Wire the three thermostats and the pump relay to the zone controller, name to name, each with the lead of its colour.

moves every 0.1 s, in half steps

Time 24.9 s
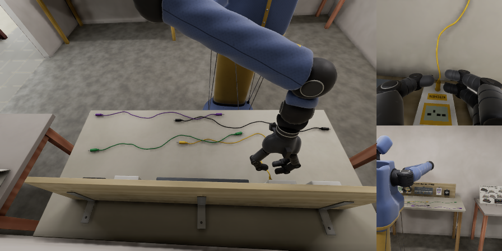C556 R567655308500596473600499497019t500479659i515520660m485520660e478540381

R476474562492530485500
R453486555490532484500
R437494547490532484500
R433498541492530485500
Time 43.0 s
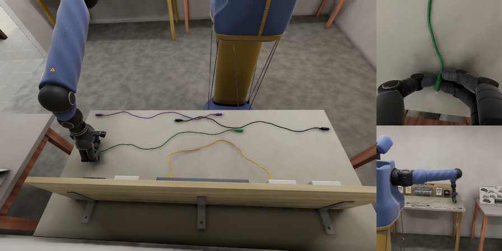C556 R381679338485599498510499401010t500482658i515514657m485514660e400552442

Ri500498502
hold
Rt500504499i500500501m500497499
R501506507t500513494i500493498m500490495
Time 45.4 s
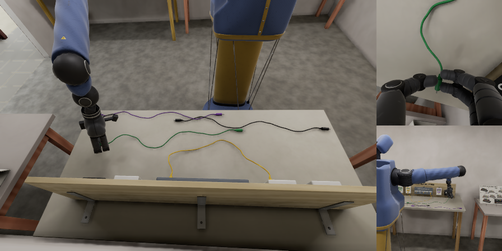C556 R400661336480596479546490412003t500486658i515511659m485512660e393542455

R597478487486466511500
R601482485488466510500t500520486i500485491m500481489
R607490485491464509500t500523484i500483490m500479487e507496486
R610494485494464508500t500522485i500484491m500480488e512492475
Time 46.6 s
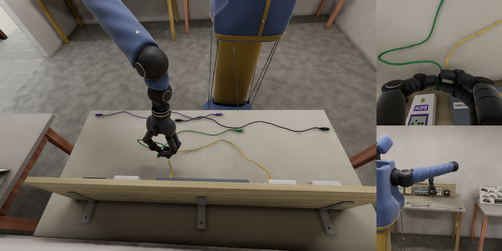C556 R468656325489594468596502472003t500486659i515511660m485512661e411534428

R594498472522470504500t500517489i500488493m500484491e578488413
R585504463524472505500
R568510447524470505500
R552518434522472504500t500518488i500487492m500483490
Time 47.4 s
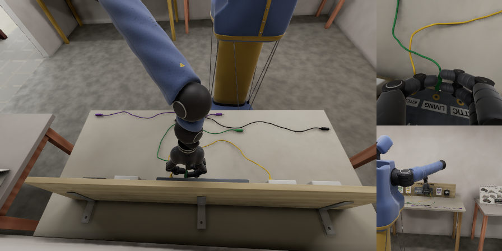C556 R490662306491599490599510507002t500486659i515510659m485512661e442534399

Rt500520486i500485491m500481489
Rt500517489i500488493m500484491
R503498499
hold
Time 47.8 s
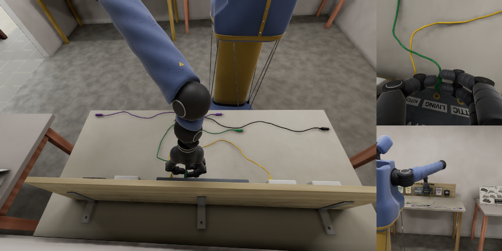C556 R490662306491599489599510507003t500486659i515510660m485512661e441534399

R504498497
R504496491500504500500e514504489
R506496487e517502488
R505496489
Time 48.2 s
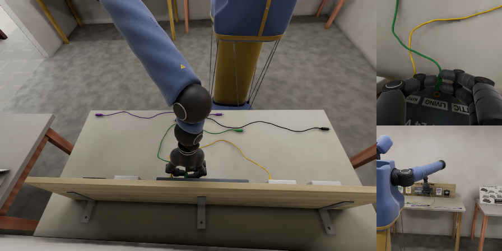C556 R490662304491599489599510505003t500486659i515510660m485512661e443534398

R504496493499500502500
R502496492t500519488i500487492m500483490
R503498495t500518488
hold
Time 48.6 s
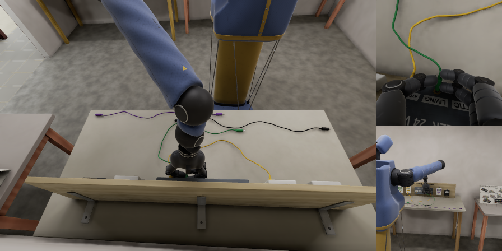C556 R490662302490599489599510505003t500486659i515511660m485512661e445534397

R503498499t500521486i500485491m500481489
Rt500523484i500483489m500479487
Rt500523483i500482489
R503496499m500478487
R502496492
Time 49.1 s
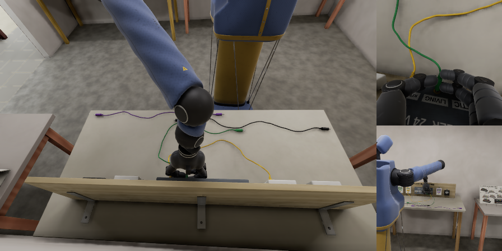C556 R490662302490599489599510505002t500486659i515510660m485512661e445534397

R502498487
R503496486
R503496484
R502498483
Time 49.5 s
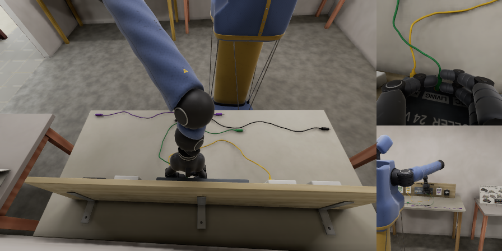C556 R490662300490599489599510505002t500486659i515510660m485511661e446535396

R502498483
R502498483
hold
hold
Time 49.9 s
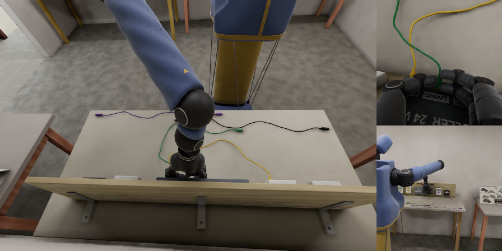C556 R490662300490599489599510505002t500486659i515510660m485512661e447535396

R501498494
R501498503
R503498504
hold
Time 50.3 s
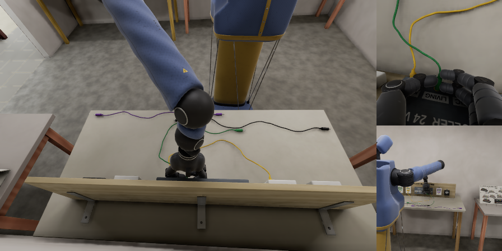C556 R490662300490599489599510505002t500486659i515510660m485511661e446535396

R504498502
hold
Ri500483489
R503498499t500517488i500489493m500485491
Rt500504496i500500498m500498496
Rt500494500i500508501m500507499
Rt500493500i500509500m500508499
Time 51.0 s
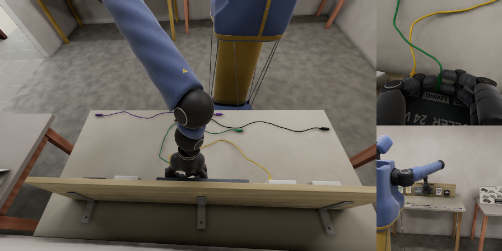C556 R490662300490599489599510505008t500483658i515514659m485514660e446535396

Rt500492500i500509501m500509500
Rt500496500i500505500m500505500
Rt500499500i500501500m500501500
Rt500501500
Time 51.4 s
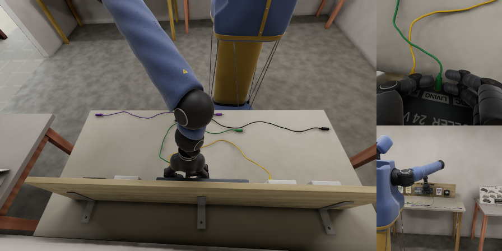C556 R490662300490599489599510505020t500478659i515521660m485521660e446535396

R502488514
R504474533498498499500
R502462550494492499500e456472536
R502458561487480498500e436470553
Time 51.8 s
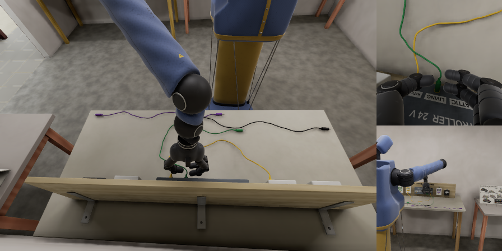C556 R490657307491598485599510509019t500479659i515520660m485520660e440531401

R511466563482472500500
R525476563479470501500
R540486560481470502500
R551494556485470504500
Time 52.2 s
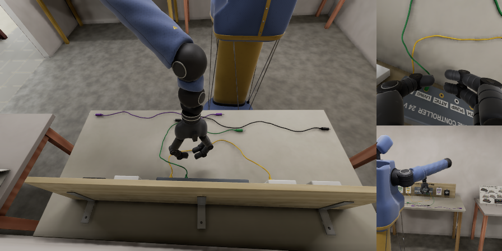C556 R496652320495595469595514529019t500479659i515520660m485520660e427527413

R558500555486470506500e483498516
R561504557485470508500e491498509
R564504556489468508500e496500503
R567506555494466508500e508502493
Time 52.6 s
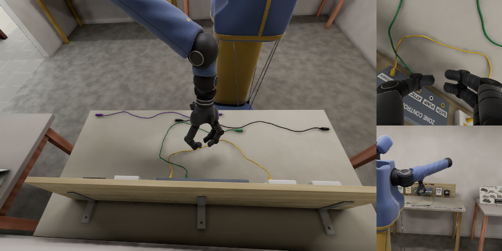C556 R509653332498591460584523549019t500479659i515520660m485520660e425526415

R568504553497466510500
R569506554502466510500
R569506551507468508500
R566506548513468506500
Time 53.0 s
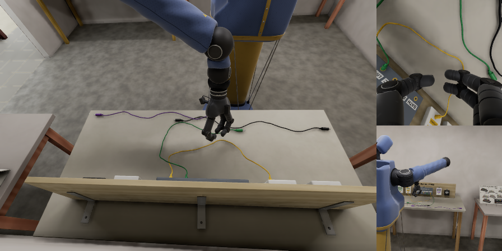C556 R524655343502592462567527569019t500479659i515520660m485520660e431525410

R564504547515468505500e529492476
R560504545516470503500e528492478
R559504542520470501500e525498481
R556506541521470499500e522504482
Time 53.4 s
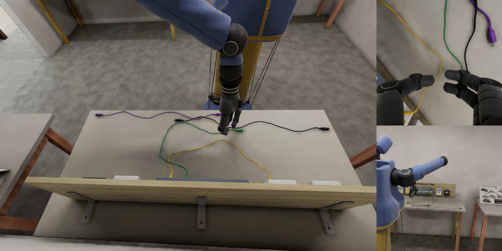C556 R537657353508597475549518585019t500479659i515520660m485520660e438523405

R552504539521472497500
R551504536522472495500
R546504534521474494500
R538502527516480494500
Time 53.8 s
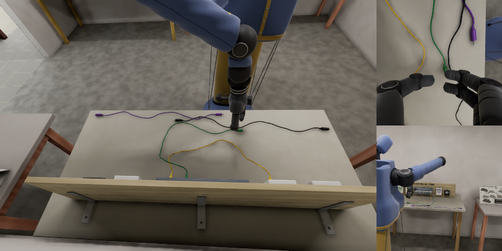C556 R547658361514599492531504595018t500479659i515520660m485520660e443524401

R526500519511486496500
R514498509505494498500
hold
hold
hold
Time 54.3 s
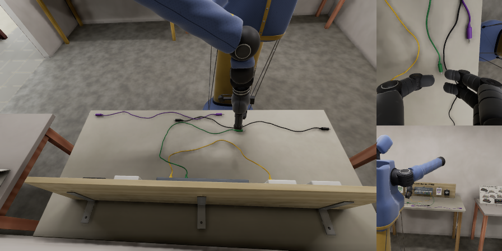C556 R549659363515599496527500596018t500479659i515520660m485520660e444525400

hold
hold
R502502501
hold
hold
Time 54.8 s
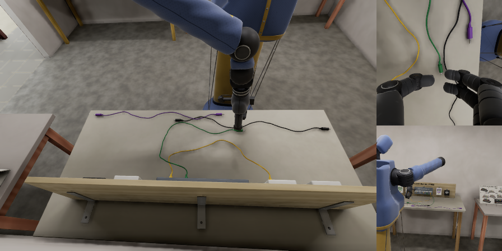C556 R549659363515599496527500596018t500479659i515520660m485520660e444525399

hold
R519518502500488500500t500498500i500501500m500501500
R532544502500476500500e533524474
R533564501500470500500
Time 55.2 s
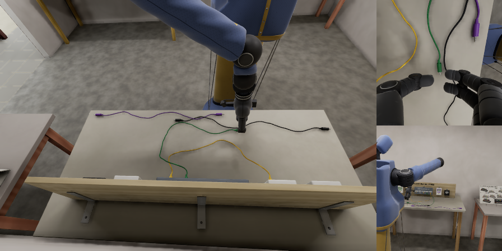C556 R553666363516599498515500599021t500477659i515521660m485521660e448528396

R524568501500470500500m500501500
R512556503498482499500
R505534504
R502514501
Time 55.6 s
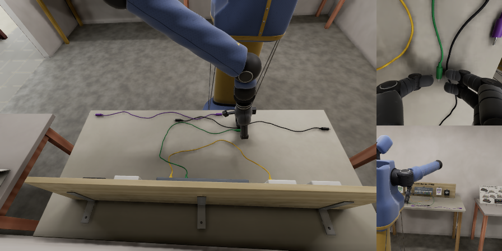C556 R555677363516599499504500600021t500477659i515521660m485521660e452535393

R503502495
R503498486
R501498476
R500498473e509500495
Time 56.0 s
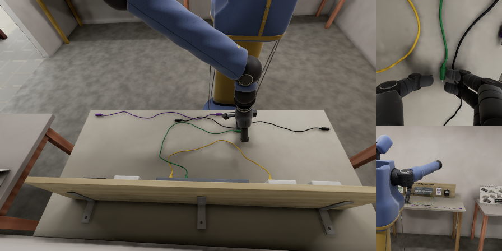C556 R555677359516599499505500600021t500477659i515521660m485521660e453536392

R500494478
R494478490
R485458504
R477436511
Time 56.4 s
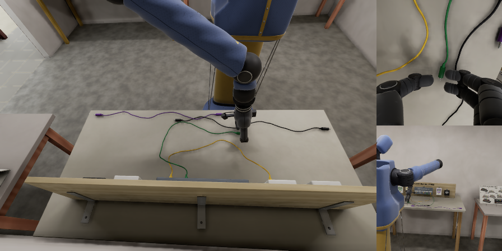C556 R553671357516599499505500600021t500477659i515521660m485521660e451533393

R473428514e470452530
R481452511e484466519
R494482504e497490505
Re501506498
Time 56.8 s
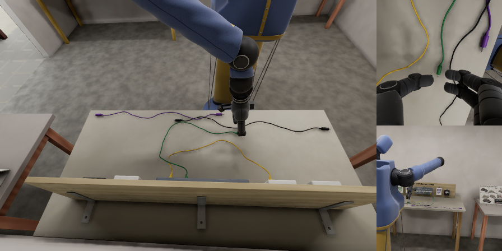C556 R549663359516599499505500600021t500477659i515521660m485521660e447525398

hold
R504502502
R504532506501510503500
R504564506501520503500
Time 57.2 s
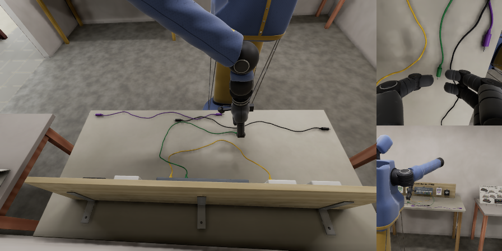C556 R549668359515599499510500600021t500477659i515521660m485521660e448528397

R505570504500520500500
R502552501500512500500
R501536503e503524495
R503526504
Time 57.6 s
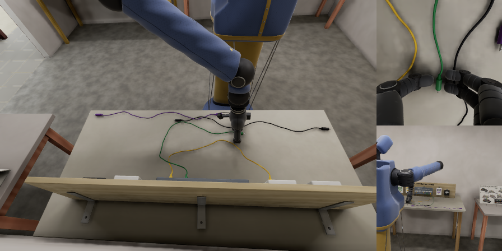C556 R550679359515599498517499599021t500477658i515520658m485521660e449537394

R503512504
R502510501498502499500i500501503
Rt500500501
Ri500502504
Rt500504501i500499504m500496500
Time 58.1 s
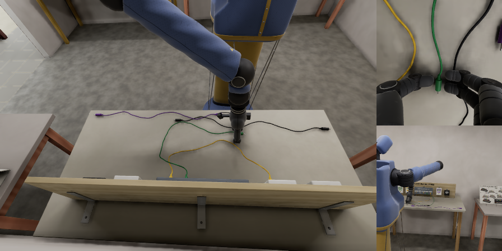C556 R550679359515599498518499598021t500477658i515520657m485521660e450538394

Ri500498503m500495500
R502510501t500504501
R502512501t500503501i500498503m500495500
Rt500503501m500495500
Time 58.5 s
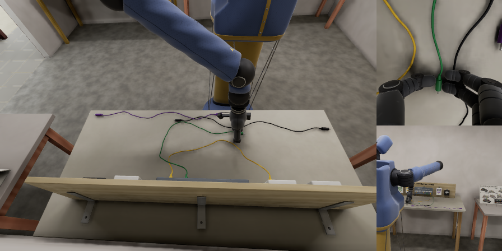C556 R550679359515599498518499598013t500482658i515520657m485516660e450538394

Ri500498503m500495500
Rt500499501i500503503m500498500
Rt500506497i500496500m500494497
Rt500514491i500489496m500487492
